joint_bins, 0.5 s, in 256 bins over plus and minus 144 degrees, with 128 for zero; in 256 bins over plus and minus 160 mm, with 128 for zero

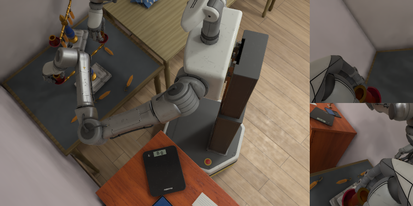R joints 77 56 -74 107 109 -52 -34, 605 -90 294, 0 0 -100, -4 100 0, 25, tips 15 32 134, 25 72 136, 7 74 135, -11 68 132. L joints 58 44 -55 103 36 -92 79, 725 187 296, 0 0 -100, -95 -30 0, 23, tips 16 -32 134, 25 -71 135, 6 -71 135, -11 -66 132. Torso joints 810. Base. Camera -29 705 1702, 17 -34 -92, -95 -31 -7

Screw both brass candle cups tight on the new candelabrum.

125 130 122 142 81 127 199 14 131 150 117 127 114 122 127 120 126 128 127 128 128 136 129 126 151 153 83 18 127 132 131 128 126 129 128 127 129 128 130 128 127 128 128 128
